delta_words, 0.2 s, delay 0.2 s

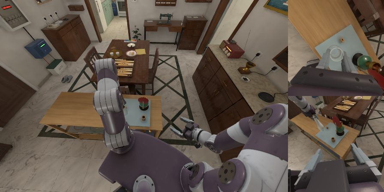R 219 620 227, -53 56 63, 75 -3 66, 94. L -214 763 446, -18 93 33, 73 -10 67, 37. Base. Camera 1007, 0 81 59, 100 0 0

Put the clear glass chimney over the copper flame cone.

R right 0 tipaway 0 L right 14 up 88 away 35 tipaway 1 cw 8 tipright 3 close 10 B500500500
